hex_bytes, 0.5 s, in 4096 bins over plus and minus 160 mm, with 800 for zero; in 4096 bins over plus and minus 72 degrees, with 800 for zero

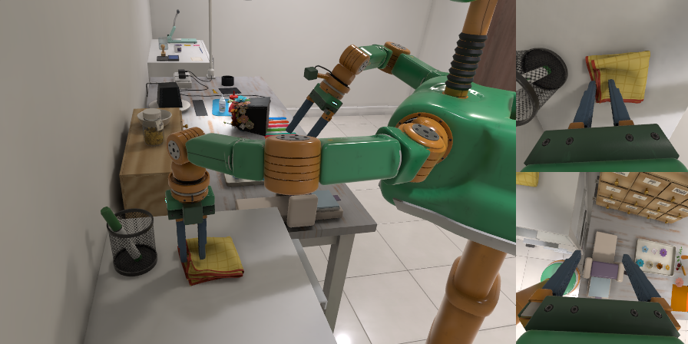R 117 385 882, -51 86 -3, -27 -12 96, 80. L -101 495 558, 0 100 0, 96 0 28, 23. Camera 523, 2 49 87, 100 -5 0

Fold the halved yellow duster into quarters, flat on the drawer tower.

8008008008008008000008056A38068CD8047FFA14
